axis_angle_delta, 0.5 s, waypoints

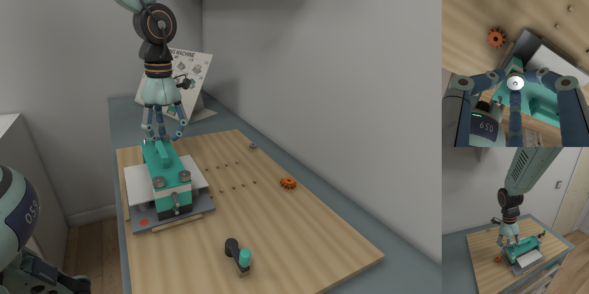R 403 36 970, -1 -1 -100, 3 -100 1, 32, tips 0 -24 147, 20 12 146, -21 12 147. Base. Camera 308 -504 1237, 37 79 -49, 91 -41 3

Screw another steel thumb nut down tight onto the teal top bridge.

position: 0.0 0.0 0.0; rotation: 0.01 0.01 1.00 63.1; gripper: 3.1; thumb: 0.0 0.1 0.0; index: 0.0 0.0 0.1; middle: 0.0 0.0 0.0
base: 0.0 0.0 0.0
